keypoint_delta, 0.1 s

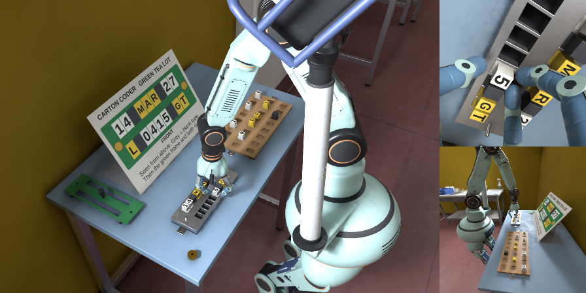R -24 1009 823, 0 100 1, -86 -1 52, 25, tips 0 -37 146, 11 6 146, -11 6 146. Base. Camera 1049, 0 71 71, 100 0 0

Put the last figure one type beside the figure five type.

R500500500507500496493500504t500495500i503501501m497502501
